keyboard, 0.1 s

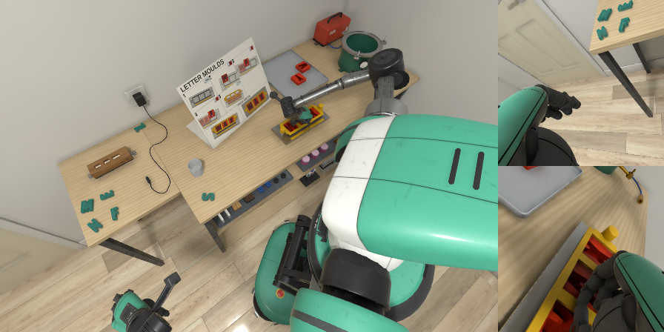R 211 881 708, 0 100 1, 77 -1 64, 0, tips 17 39 106, 19 50 107, 7 44 70, -10 40 62, -21 40 56. L -284 742 -13, 0 100 0, 93 0 -37, 96, tips 15 12 123, 21 -106 124, 4 -106 125, -13 -107 122, -28 -104 102. Base. Camera 1713, -1 88 48, 100 1 0

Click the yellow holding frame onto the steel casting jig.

R> f3 thumb 1 4 -2 index 1 -3 -2
